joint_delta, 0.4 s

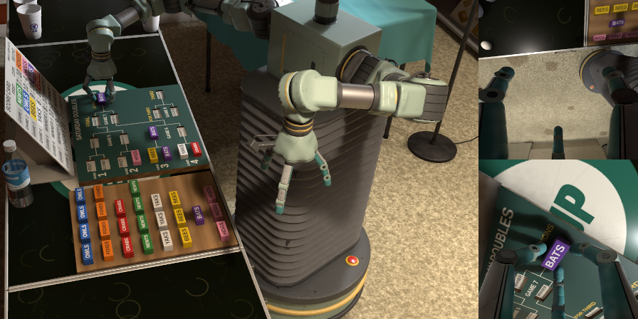R joints 66 78 -79 81 -120 89 2, 424 -588 735, 5 -1 -100, -91 42 -5, 42, tips 0 -30 147, 24 14 146, -25 15 146. L joints 131 50 -116 84 -108 123 -102, 496 364 1044, 0 0 -100, 0 -100 0, 142, tips 0 82 147, 71 -41 147, -71 -41 147. Torso joints 243. Base. Camera 1267 1038 1928, -52 -57 -63, -76 65 5

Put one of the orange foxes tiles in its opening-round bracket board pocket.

R541512510517476567475503t500500500i503501501m498500501 B500500500
